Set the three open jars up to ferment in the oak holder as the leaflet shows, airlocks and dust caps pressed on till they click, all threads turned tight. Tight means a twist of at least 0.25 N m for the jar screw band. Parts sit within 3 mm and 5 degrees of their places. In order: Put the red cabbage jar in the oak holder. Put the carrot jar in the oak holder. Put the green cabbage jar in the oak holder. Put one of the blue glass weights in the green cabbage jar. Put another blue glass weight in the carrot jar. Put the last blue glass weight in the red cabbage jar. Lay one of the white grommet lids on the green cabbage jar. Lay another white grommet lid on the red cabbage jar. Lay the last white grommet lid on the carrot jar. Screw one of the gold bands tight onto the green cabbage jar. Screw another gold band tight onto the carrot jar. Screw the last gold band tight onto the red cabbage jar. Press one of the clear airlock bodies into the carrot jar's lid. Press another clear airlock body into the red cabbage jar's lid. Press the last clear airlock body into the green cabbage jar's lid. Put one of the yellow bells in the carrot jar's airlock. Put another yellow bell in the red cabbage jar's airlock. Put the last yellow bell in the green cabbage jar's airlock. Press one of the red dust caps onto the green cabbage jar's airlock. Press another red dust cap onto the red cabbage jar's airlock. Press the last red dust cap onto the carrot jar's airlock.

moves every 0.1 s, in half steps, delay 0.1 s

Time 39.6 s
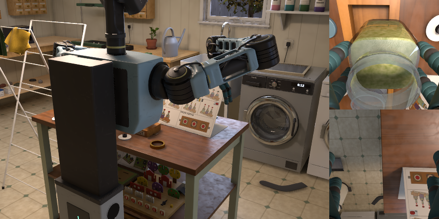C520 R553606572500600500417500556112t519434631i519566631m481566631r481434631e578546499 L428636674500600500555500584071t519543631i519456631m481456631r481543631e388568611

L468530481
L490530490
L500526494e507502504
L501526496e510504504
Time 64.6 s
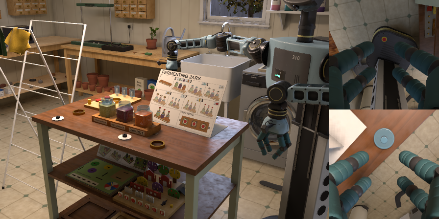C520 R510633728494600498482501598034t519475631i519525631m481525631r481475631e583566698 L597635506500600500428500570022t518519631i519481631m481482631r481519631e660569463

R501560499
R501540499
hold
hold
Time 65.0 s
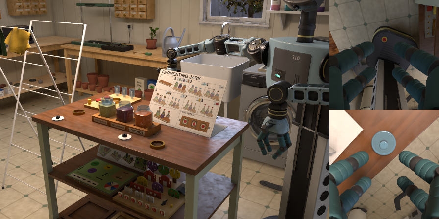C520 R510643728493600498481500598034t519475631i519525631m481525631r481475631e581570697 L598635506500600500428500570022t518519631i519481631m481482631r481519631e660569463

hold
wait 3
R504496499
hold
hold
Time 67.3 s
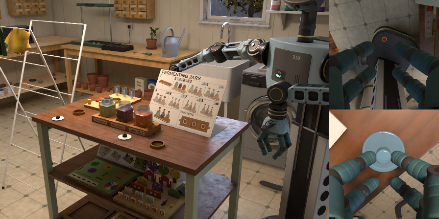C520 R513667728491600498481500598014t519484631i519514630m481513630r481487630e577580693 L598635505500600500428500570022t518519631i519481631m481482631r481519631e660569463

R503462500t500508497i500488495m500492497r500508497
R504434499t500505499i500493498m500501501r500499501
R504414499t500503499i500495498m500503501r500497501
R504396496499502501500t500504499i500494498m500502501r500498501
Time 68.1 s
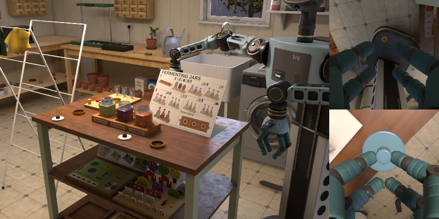C520 R513640727490600500484499599013t519485631i519514631m481508629r481492629e585565699 L598635506500600500428500570022t518519631i519481631m481482631r481519631e660569463

R506364489497508500500e524472507
R509364486499508499500i500492498m500499500r500501500e518476504
R509366483499508499500t500505499i500493498m500501500r500499500
R511366477499508499500t500504499i500494498
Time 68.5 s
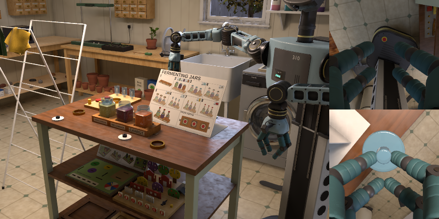C520 R513616726490600500488499599013t519485631i519514631m481507629r481493629e591558701 L598635506500600500428500570022t518519631i519481631m481482631r481519631e660569463

R512368472499510499500t500503499i500494498m500502500r500498500
R514370463500510500500t500502499i500496498m500503501r500497501
R517376455500510500500
R523390441499510501500t500503499i500495498m500501501r500499501
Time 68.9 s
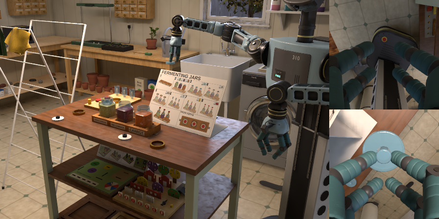C520 R515593720490600500494499600014t519485631i519515631m481509629r481491629e593554701 L598635506500600500428500570022t518519631i519481631m481482631r481519631e660569463

R529410424497510500500t500505499i500492498m500498500r500502500e520464497
R533446406497510500500t500506498i500491497m500496498r500504498
R535484393499508499500
R531516383499508499500t500504499i500493498m500499500r500501500
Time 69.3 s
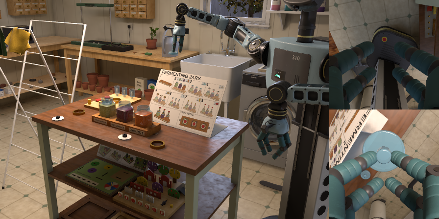C520 R519579707490599501500499600013t519485631i519514631m481508629r481492629e596549701 L598635506500600500428500570022t518519631i519481631m481482631r481519631e660569463

R519534377496510499500t500503499i500495498m500502501r500498501
R500544377496510499500m500503501r500497501
R477546380496510499500t500502499i500496498m500503501r500497501
R451546388497508500500i500497499m500503501r500497501
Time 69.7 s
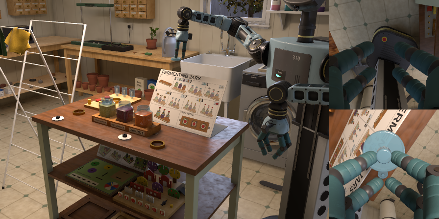C520 R521585686490600502506499600013t519485631i519515631m481509629r481491629e600547701 L598635506500600500428500570022t518519631i519481631m481482631r481519631e660569463

R430546398497508500500i500496499e383606475
R412546416496508501500t500504499i500493498m500498500r500502500e359660451
R403548427496510501500t500505499i500491497m500496499r500504499e361654421
R397552430499508501500e385600409
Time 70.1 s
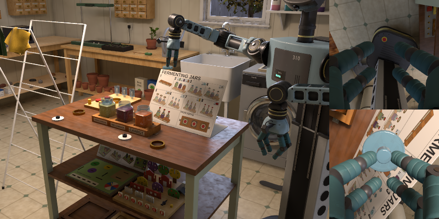C520 R508593669491600501511500599013t519485631i519514631m481510630r481490630e582563697 L598635505500600500428500570022t518519631i519481631m481482631r481519631e660569463

R402556431501506501500i500493497m500498499r500502499e410552412
R411568438503504503500t500504499i500495498m500501500r500499500e431532422
R424584448503504503500t500503499i500496499m500503501r500497501e452530435
R444594463t500502499i500497499
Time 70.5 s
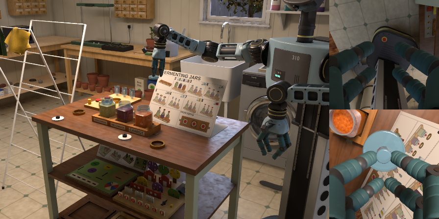C520 R491604658492600501515501599013t519485631i519514631m481508629r481492629e564578682 L598635505500600500428500570022t518519631i519481631m481482631r481519631e660569463

R463592477m500503501r500497501
R482572490t500501500i500497499m500503501r500497501
R493550496
R500526497
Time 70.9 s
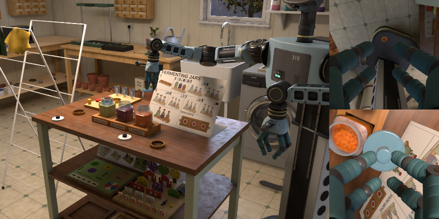C520 R484619654491600501516500599014t519484631i519515631m481512630r481488630e560582675 L597635506500600500428500570022t518519631i519481631m481482631r481519631e660569463

hold
Ri500498499
R503498500m500501500r500499500
hold
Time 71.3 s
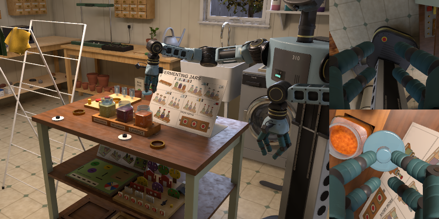C520 R484622654491600502516500599015t519484632i519515631m481512630r481488630e561583676 L598635505500600500428500570022t518519631i519481631m481482631r481519631e660569463

hold
hold
R500502486
R497510469499500501500
R493522439499500504500t500502499i500497499m500499500r500501500
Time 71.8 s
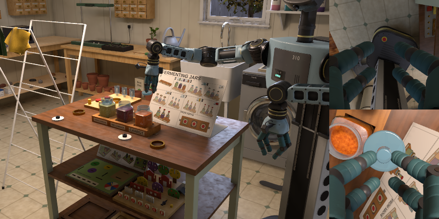C520 R484622653491600501516500599015t519485632i519515631m481513630r481487630e561583675 L598635506500600500428500570022t518519631i519481631m481482631r481519631e660569463

R489534418497500506500
R489540415497500506500
R491540428i500496499
R495534455497500503500m500499500r500501500
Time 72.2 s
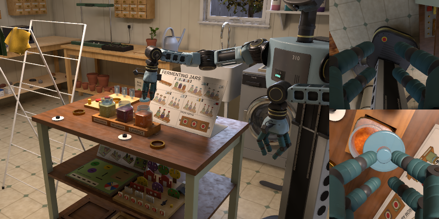C520 R481628640488599500516502599014t519485631i519515631m481512630r481488630e558586670 L598635505500600500428500570022t518519631i519481631m481482631r481519631e660569463

R499530479
R503524494
R503522500
R503524500i500497499m500501500r500499500
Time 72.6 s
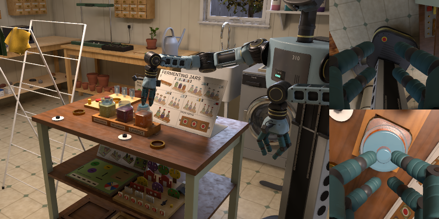C520 R481634636488599499516503599014t519485631i519515631m481512630r481488630e557589667 L598635505500600500428500570022t518519631i519481631m481482631r481519631e660569463

R503528500i500498499
R503530500
R503526500
R504516501i500496499m500499500r500501500
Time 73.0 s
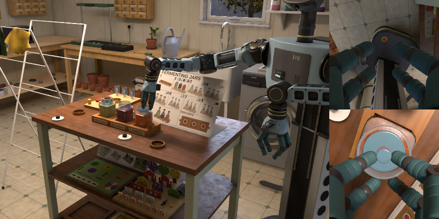C520 R480639636488599499516503599014t519485631i519515631m481512630r481488630e558590666 L598635505500600500428500570022t518519631i519481631m481482631r481519631e660569463

R503506500t500503499i500495498m500498499r500502499
hold
Ri500496499
hold
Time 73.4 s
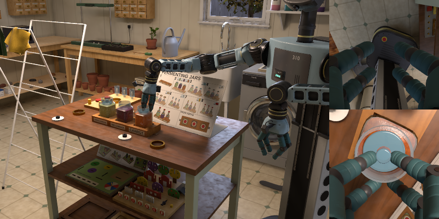C520 R481641636487599499516503599013t519485631i519514631m481511630r481489630e558591666 L598635505500600500428500570022t518519631i519481631m481482631r481519631e660569463

R503500500m500499500r500501500
Rt500501500i500499500m500499500r500501500
Rt500499500i500501500m500502500r500498500
Rt500496500i500503500m500504500r500496500
Ri500504500m500505500r500495500
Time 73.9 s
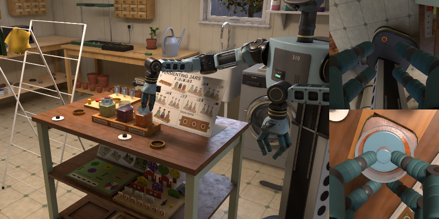C520 R481641635487599499516503599014t519485631i519514631m481510630r481490630e558591666 L598635505500600500428500570022t518519631i519481631m481482631r481519631e660569463

Ri500504500
Rt500496500
Rt500496501i500505501
R503498500t500495501i500506501
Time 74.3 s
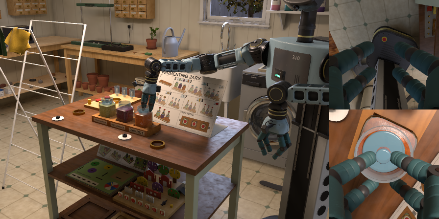C520 R481641636487599499516503599014t519484630i519514630m481515630r481485630e558591666 L598635505500600500428500570022t518519631i519481631m481482631r481519631e660569463

R503486500t500494501i500507501
R503470500t500494501i500508501
R504444501t500495501i500507501
R506422506t500493501i500508501m500507501r500493501
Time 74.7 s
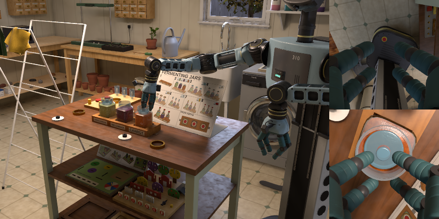C520 R481639636487599499516503599023t519480631i519519630m481515630r481485630e558591667 L598635505500600500428500570022t518519631i519481631m481482631r481519631e660569463

R514404520500502500500t500496500i500504500m500508501r500492501
R525394537500504497500t500498500m500508501r500492501
R536396557500506494500
R545402571499506493500
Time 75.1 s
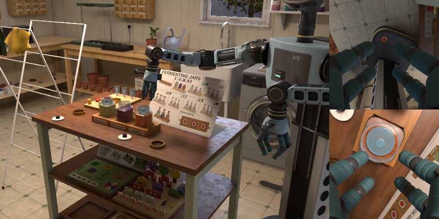C520 R482623638487599499517503599034t519474631i519525631m481522631r481478631e558585670 L598635505500600500428500570022t518519631i519481631m481482631r481519631e660569463

R552414584499508493500
R556424591500508492500m500501500r500499500
R559432597500508492500
R561438599500508492500
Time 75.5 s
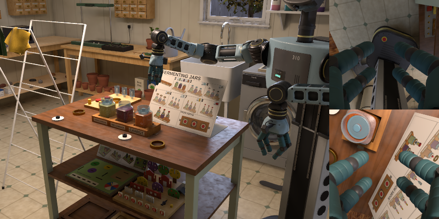C520 R491608652491600499521503598034t519475631i519525631m481524631r481476631e563579680 L598635505500600500428500570022t518519631i519481631m481482631r481519631e660569463

R563442601500510492500
R564446602500510492500
R566448604500508492500
R566450604501508493500
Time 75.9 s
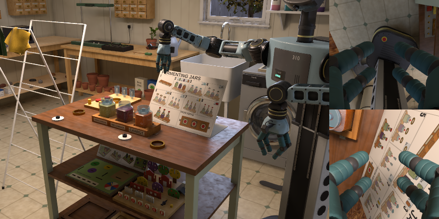C520 R501597670495600499527502596034t519475631i519525631m481525631r481475631e572572690 L598635506500600500428500570022t518519631i519481631m481482631r481519631e660569463

R566452604501506493500
R564454602500506494500
R560460595
R553468582500504497500
